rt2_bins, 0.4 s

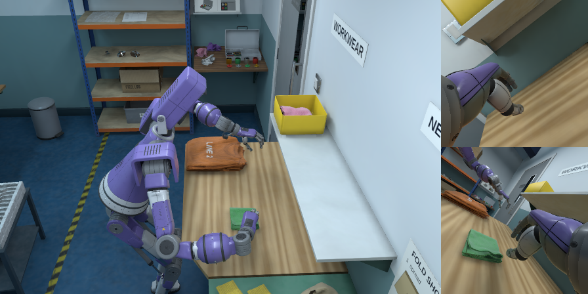R 460 -233 902, 21 61 -76, 26 72 65, 28, tips 15 25 125, 21 69 125, 4 68 125, -13 69 122. L 546 260 967, 43 -7 -90, -89 13 -44, 43, tips 15 -18 124, 21 -76 126, 4 -75 125, -13 -76 122. Base. Camera 262 -1467 2141, 4 83 -56, 100 -5 1

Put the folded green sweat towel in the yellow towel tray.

0 129 108 153 117 132 84 179 128 128 128 128 128 128 128 128 128 128 128 128 128 128 128 128 128 128 141 128 128 128 128 128 128 128 128 128 128 128 128 128 128 128
